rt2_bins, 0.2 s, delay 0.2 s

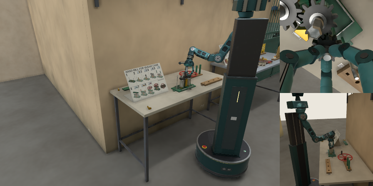R 183 398 143, 0 -3 -100, 88 -47 2, 9, tips 0 -11 153, 12 7 152, -12 7 153. Base. Camera -1749 505 797, 89 19 -41, 19 -98 -3

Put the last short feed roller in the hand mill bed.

0 128 128 127 128 128 128 228 128 126 130 130 129 130 126 130 131 128 128 128
